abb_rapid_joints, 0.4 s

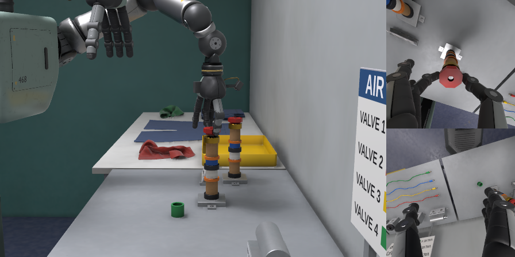R joints -21 147 52 110 -82 53 61, 433 -220 437, 0 0 -100, 0 100 0, 126, tips 0 -75 145, 23 74 147, 0 74 147, -23 74 147. L joints 122 19 -128 88 -65 31 -83, 591 142 219, 0 0 -100, 52 -85 0, 39, tips 0 29 144, 23 -77 145, 0 -27 146, -23 -80 144. Torso joints 706. Base. Camera 800 -1115 445, -20 96 -18, 98 21 0
T_ROB_R: MoveAbsJ [-20.7,146.5,52.3,110.1,-81.6,53.0,61.1], vmax, fine, tool0;
T_ROB_R: g_MoveTo 126.1;
T_ROB_R: Set_thumb [0.0,-75.3,145.1];
T_ROB_R: Set_index [23.0,73.6,146.7];
T_ROB_R: Set_middle [0.0,73.6,146.7];
T_ROB_R: Set_ring [-23.0,73.6,146.7];
T_ROB_L: MoveAbsJ [122.3,18.6,-127.6,87.8,-64.7,31.1,-82.5], vmax, fine, tool0;
T_ROB_L: g_MoveTo 38.6;
T_ROB_L: Set_thumb [0.0,29.4,144.4];
T_ROB_L: Set_index [23.0,-77.5,145.4];
T_ROB_L: Set_middle [0.0,-26.9,146.3];
T_ROB_L: Set_ring [-23.0,-79.9,144.5];
Set_torso [705.7];
Set_base [0.0,0.0,0.0];

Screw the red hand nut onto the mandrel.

T_ROB_R: MoveAbsJ [-20.8,146.6,52.3,109.9,-81.6,53.0,61.0], vmax, fine, tool0;
T_ROB_L: MoveAbsJ [122.4,18.4,-128.1,87.8,-64.1,31.1,-132.1], vmax, fine, tool0;
T_ROB_L: g_MoveTo 23.7;
T_ROB_L: Set_thumb [0.0,16.3,140.9];
T_ROB_L: Set_index [23.0,-77.4,145.5];
T_ROB_L: Set_middle [0.0,-7.5,139.8];
T_ROB_L: Set_ring [-23.0,-79.6,144.7];
